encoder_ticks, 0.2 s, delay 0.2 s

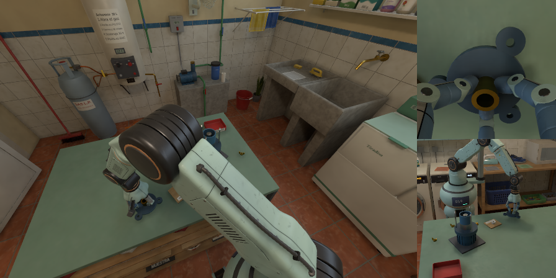R joints -40 45 94 -5 39 -5, 407 351 889, -1 -2 -100, 65 76 -2, 20, tips 0 -19 147, 15 9 145, -15 9 146. Torso joints 319. Base. Camera 45 182 1573, 66 -25 -71, -35 -94 0
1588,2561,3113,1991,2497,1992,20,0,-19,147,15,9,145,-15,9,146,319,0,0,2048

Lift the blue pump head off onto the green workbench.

1592,2617,3105,1988,2446,1994,5,0,3,135,-7,-6,129,8,-9,129,320,0,0,2048
